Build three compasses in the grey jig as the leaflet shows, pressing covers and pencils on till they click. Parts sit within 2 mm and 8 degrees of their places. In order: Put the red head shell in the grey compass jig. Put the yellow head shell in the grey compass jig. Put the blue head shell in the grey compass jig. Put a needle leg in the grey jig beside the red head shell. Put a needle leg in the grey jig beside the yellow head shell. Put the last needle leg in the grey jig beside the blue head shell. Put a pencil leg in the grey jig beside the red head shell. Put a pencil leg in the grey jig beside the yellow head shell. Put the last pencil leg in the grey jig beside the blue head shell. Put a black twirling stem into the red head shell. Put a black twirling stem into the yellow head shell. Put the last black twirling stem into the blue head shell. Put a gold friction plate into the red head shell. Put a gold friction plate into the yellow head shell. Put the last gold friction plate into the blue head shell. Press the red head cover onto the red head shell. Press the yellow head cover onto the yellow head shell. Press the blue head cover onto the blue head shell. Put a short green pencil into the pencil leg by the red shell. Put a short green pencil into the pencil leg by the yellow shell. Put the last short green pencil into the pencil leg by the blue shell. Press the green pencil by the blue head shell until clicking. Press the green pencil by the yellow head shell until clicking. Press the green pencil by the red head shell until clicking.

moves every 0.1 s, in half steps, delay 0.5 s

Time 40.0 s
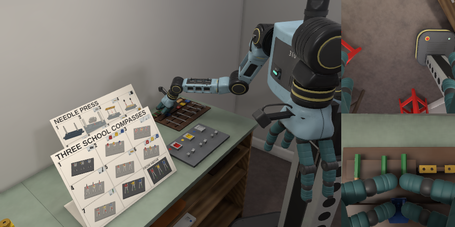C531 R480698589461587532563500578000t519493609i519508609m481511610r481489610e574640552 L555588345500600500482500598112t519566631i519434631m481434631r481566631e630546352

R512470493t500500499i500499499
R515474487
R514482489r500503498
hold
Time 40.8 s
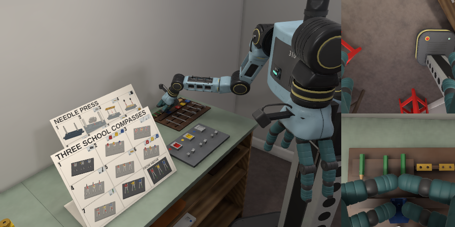C531 R481693588461587532563500578000t519493608i519507608m481512610r481490610e577641552 L554588345500600500482500598112t519566631i519434631m481434631r481566631e630546352

R511494491
R522490479
R546488458e551512490
R568490437500502500500e572518480
R588494421500504500500e590518471
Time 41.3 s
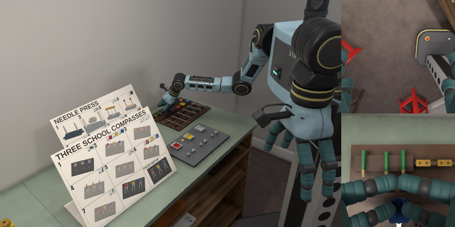C531 R482692587461587532563500578000t519493608i519507608m481511610r481490610e578641552 L554588345500600500482500598112t519566631i519434631m481434631r481566631e630546352

R597498410
R603500405500506500500
R605500404
R605502404499506498500e600498449
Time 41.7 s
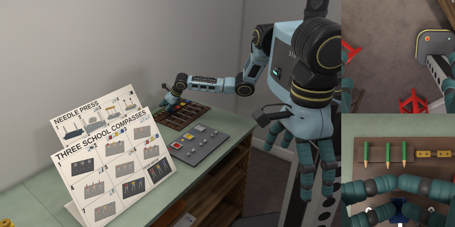C531 R486691583461587532563500578000t519493608i519507608m481511610r481490610e581642551 L554588345500600500482500598112t519566631i519434631m481434631r481566631e630546352

R600504408e597490452
R590508417499504498500e585486456
R575512431e571484460
R556516449e553486470
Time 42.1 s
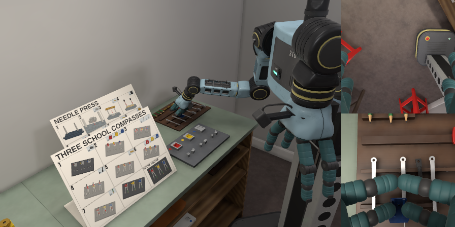C531 R501690569461586533565500576000t519493608i519507608m481511610r481490610e597645546 L555588345500600500482500598112t519566631i519434631m481434631r481566631e629546352

R539516466500502500500e535490479
R522512482
hold
hold
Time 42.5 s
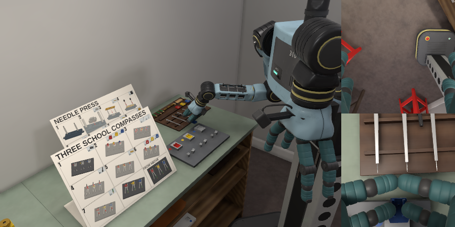C531 R517691554462586533566500575000t519493608i519507608m481511610r481490610e612644537 L555588345500600500482500598112t519566631i519434631m481434631r481566631e629545352

hold
hold
hold
R503504500
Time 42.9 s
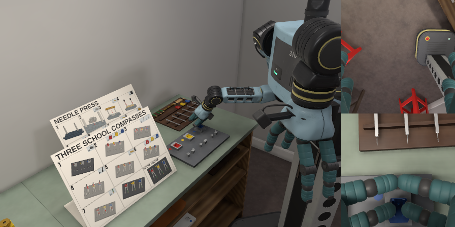C531 R523693549463586534567500574000t519493608i519507608m481511610r481490610e619642533 L555588345500600500482500598112t519566631i519434631m481434631r481566631e629546352

R503508500
R501510502
R500510503
R501510504
R504508505
R506504501
R506504498
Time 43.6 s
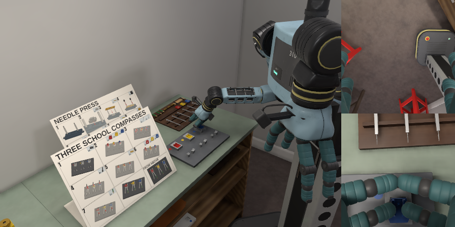C531 R523694548463586534567500574000t519493608i519507608m481511610r481490610e620642533 L555588345500600500482500598112t519566631i519434631m481434631r481566631e629546352

R503502495
R497502497
R494500499
R494500505
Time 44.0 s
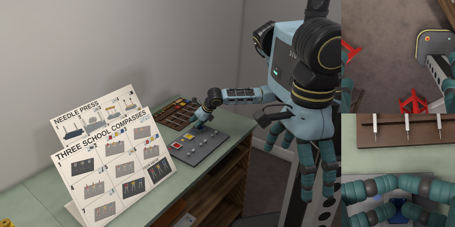C531 R523695549463586534567500574000t519493608i519507608m481511610r481489610e620642533 L555588345500600500482500598112t519566631i519434631m481434631r481566631e629546352

R498498504
R501500504
R503500503t500498500i500502500m500498498r500501498
Rt500494501i500506501m500502499r500497499
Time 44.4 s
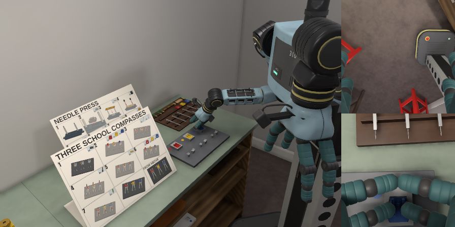C531 R523696548463586534567500574000t519493608i519507608m481511610r481489610e620642532 L555588345500600500482500598112t519566631i519434631m481434631r481566631e629546352

Rt500492501i500508501m500505499r500495499
Rt500493501i500507501r500495500
hold
hold
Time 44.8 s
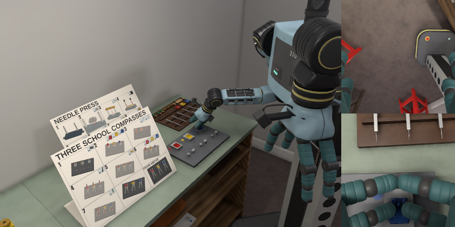C531 R523696548463586534567500574000t519493608i519507608m481511610r481489610e619642533 L555588345500600500482500598112t519566631i519434631m481434631r481566631e629546352

hold
hold
hold
R501486502
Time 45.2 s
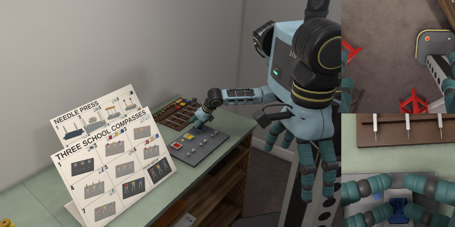C531 R523696548463586534567500574012t519486609i519514609m481515609r481486609e620642533 L555588345500600500482500598112t519566631i519434631m481434631r481566631e629546352

R500470503
R492446506e492502509
R482432512e477506513
R464438522
R450456530
R450478530
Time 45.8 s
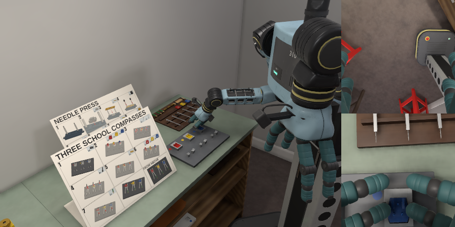C531 R523695548463586534567500574015t519484609i519516609m481516609r481484609e620642533 L555588345500600500482500598112t519566631i519434631m481434631r481566631e629546352

R459490526
R476496515
hold
hold
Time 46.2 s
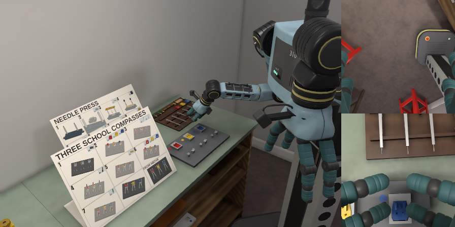C531 R519685550463586534567500574015t519484609i519516609m481516609r481484609e617643534 L555588345500600500482500598112t519566631i519434631m481434631r481566631e629546352

R501498502
hold
hold
hold
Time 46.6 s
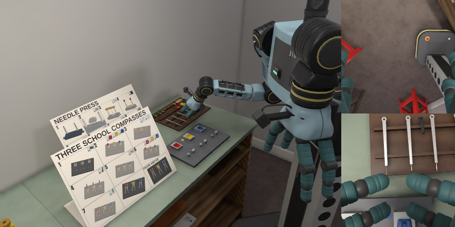C531 R513683554463587534567500574015t519484609i519516609m481516609r481484609e609645536 L554588345500600500482500598112t519566631i519434631m481434631r481566631e629546352

hold
hold
R503500500
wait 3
Ri500501500
Rt500494507i500506507m500505507r500494507
Rt500480518i500521519m500521519r500479519
Rt500463521i500539522m500539522r500461522
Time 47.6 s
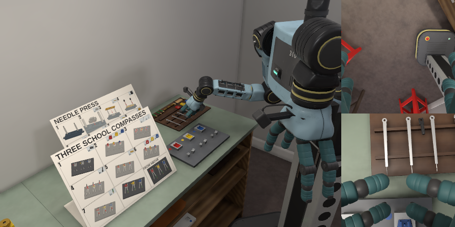C531 R513683554463586534567500574015t519484609i519516609m481516609r481484609e609645536 L554588345500600500482500598112t519566631i519434631m481434631r481566631e629546352

Rt500459514i500540516m500540516r500460516
R501500502t500472505i500533505m500533505r500467505
Rt500485500
Rt500494499
hold
Rt500505500i500494500m500494500r500506500
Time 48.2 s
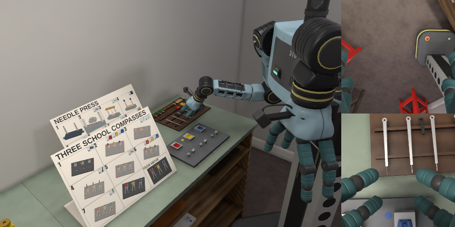C531 R513683554463586534567500574052t519465627i519533626m481533626r481467626e609645536 L554588345500600500482500598112t519566631i519434631m481434631r481566631e629546352

R500500503t500512500i500488500m500488500r500512500
R498500504t500512500i500488500m500488500r500512500
R497500505t500511500i500489500m500489500r500511500
R494500505t500511500i500489500m500489500r500511500
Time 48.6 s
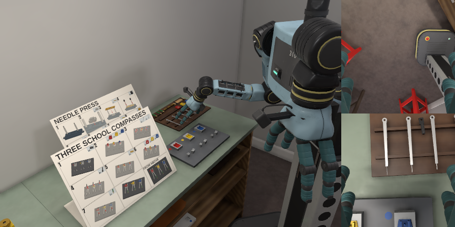C531 R513683554463586534567500574112t518435631i519565631m481565631r481435631e609645536 L554588345500600500482500598112t519566631i519434631m481434631r481566631e629546352

R491502508t500511500i500489500m500488500r500511500
R486502509t500511500i500489500m500489500r500511500
R483502511500498500500t500511500i500489500m500489500r500511500
R482502512t500511500i500489500m500489500r500511500
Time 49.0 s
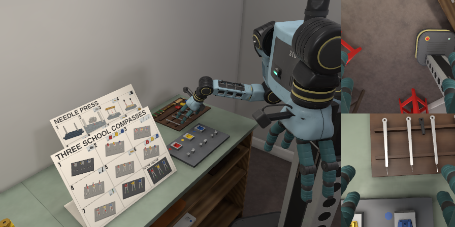C531 R513683554463586534567500574095t518445631i519556632m481556631r481444631e609645536 L554588345500600500482500598112t519566631i519434631m481434631r481566631e629546352

R477502513t500512500i500489500m500488500r500511500
R476502515498498501500t500512500i500489500m500488500r500512500
R473502517t500513500i500488500m500488500r500512500e474502516
R471504518500498500500t500513500i500487500m500487500r500513500
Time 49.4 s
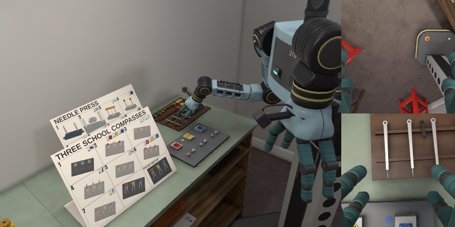C531 R511683555463586534567500574070t518458631i519544632m481544631r481456631e607646536 L554588345500600500482500598112t519566631i519434631m481434631r481566631e629546352

R468506518500498500500t500506499i500487499m500487499r500513499
R467506519500496500500t500505499i500493499m500494499r500506499
R467506519i500494500m500495500r500506500
R468506518t500508497i500490496m500490496r500510496
